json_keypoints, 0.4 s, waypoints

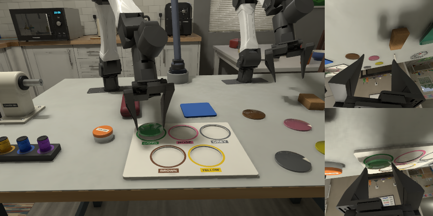R 454 -161 849, 63 4 -78, -6 100 0, 64. L 315 309 909, 54 -5 -84, 46 85 25, 75. Camera 914 -179 1102, -91 10 -41, 12 99 -3
{"right": {"points": [379.1, -165.2, 942.3, 456.7, -202.4, 848.8, 451.7, -118.6, 848.9]}, "left": {"points": [250.1, 314.5, 1009.5, 337.0, 349.0, 920.6, 293.3, 268.0, 897.1]}}

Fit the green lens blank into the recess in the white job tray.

{"right": {"points": [378.0, -164.7, 934.7, 455.7, -200.6, 841.3, 451.0, -119.3, 841.6]}}
